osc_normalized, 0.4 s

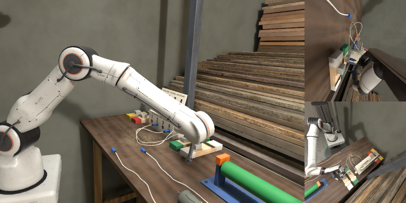R 764 -55 95, 82 38 -42, -39 92 5, 0, tips 25 51 154, 26 79 157, 9 64 89, -14 61 80, -31 59 72. Base. Camera 266 -809 443, 33 91 -24, 94 -33 5

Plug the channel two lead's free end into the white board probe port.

[0.011, -0.002, -0.010, 0.008, -0.004, -0.010, 0.99, -0.003, -0.019, 0.011, -0.003, 0.020, 0.011, 0.000, 0.000, 0.000, 0.000, 0.000, 0.000, 0.000, 0.000, 0.000, 0.000, 0.000, 0.000]
